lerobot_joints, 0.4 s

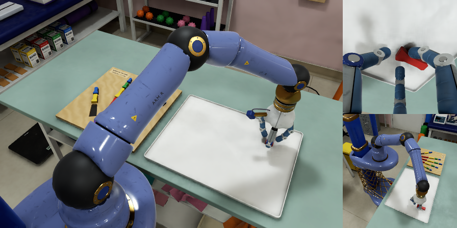R joints 8 61 -42 72 42 62 -53, 559 -291 37, 0 0 -100, 100 0 0, 34, tips 0 -26 146, 21 12 147, -21 13 146. Torso joints 500. Base. Camera -113 -287 741, 62 34 -71, 48 -88 -1
{"j1.pos": 7.9, "j2.pos": 61.3, "j3.pos": -41.5, "j4.pos": 71.9, "j5.pos": 41.5, "j6.pos": 61.6, "j7.pos": -53.5, "grip.pos": 24, "thumb_x.pos": 0.0, "thumb_y.pos": -25.6, "thumb_z.pos": 146.3, "index_x.pos": 21.5, "index_y.pos": 12.4, "index_z.pos": 146.5, "middle_x.pos": -21.4, "middle_y.pos": 12.7, "middle_z.pos": 146.4, "t1.pos": 499.5, "forward.pos": 0.0, "left.pos": 0.0, "turn_left.pos": 0.0}

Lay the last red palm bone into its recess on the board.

{"j1.pos": 8.3, "j2.pos": 62.5, "j3.pos": -40.8, "j4.pos": 71.8, "j5.pos": 42.0, "j6.pos": 60.3, "j7.pos": -53.6, "grip.pos": 24, "thumb_x.pos": 0.0, "thumb_y.pos": -25.5, "thumb_z.pos": 146.3, "index_x.pos": 21.0, "index_y.pos": 12.8, "index_z.pos": 146.8, "middle_x.pos": -21.8, "middle_y.pos": 12.8, "middle_z.pos": 146.3, "t1.pos": 499.5, "forward.pos": 0.1, "left.pos": 0.2, "turn_left.pos": 0.0}
